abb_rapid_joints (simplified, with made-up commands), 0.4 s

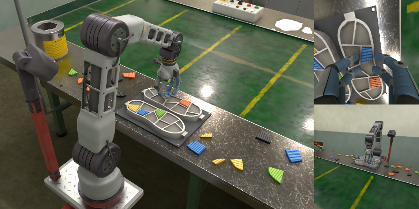R joints -1 7 113 0 60 12, 756 11 58, -1 0 -100, 98 -18 -1, 35, tips 18 -25 147, 18 26 147, -18 20 146, -18 -21 146. Torso joints 205. Camera -170 -614 879, 63 46 -62, 60 -80 2
MoveAbsJ [-1.4,7.2,113.0,0.0,60.2,11.9], v10, fine, tool0;
g_MoveTo 35.1;
Set_thumb [18.3,-25.5,146.9];
Set_index [18.4,25.6,147.1];
Set_middle [-18.4,20.5,145.7];
Set_ring [-18.4,-20.8,145.7];
Set_torso [204.5];

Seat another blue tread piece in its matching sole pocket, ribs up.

MoveAbsJ [-1.4,7.0,112.4,0.0,60.9,11.9], v20, fine, tool0;
g_MoveTo 36.3;
Set_thumb [18.3,-26.6,146.9];
Set_index [18.4,25.6,146.1];
Set_middle [-18.4,25.5,146.7];
Set_ring [-18.4,-25.2,146.4];
